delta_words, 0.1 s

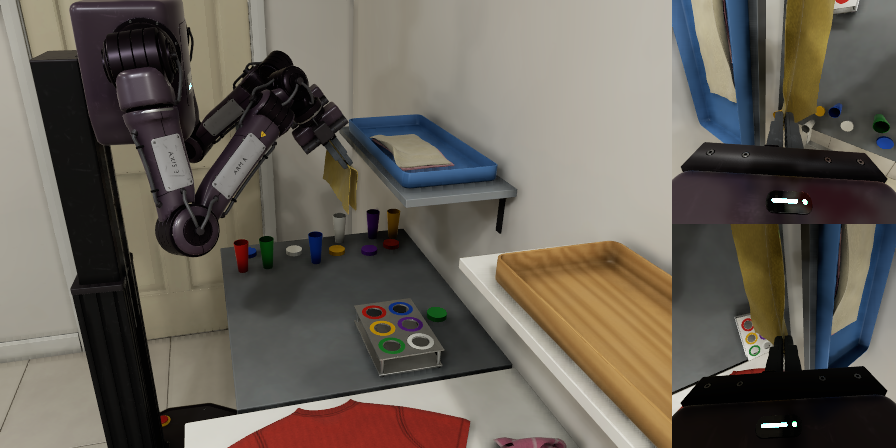R 18 393 1178, 56 82 12, 80 -58 18, 2. L -26 394 1379, 56 82 12, -80 57 -17, 3. Base. Camera 797, 0 42 91, 100 1 0

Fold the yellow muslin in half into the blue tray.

R right 0 close 1 L right 0 open 3 B500500500
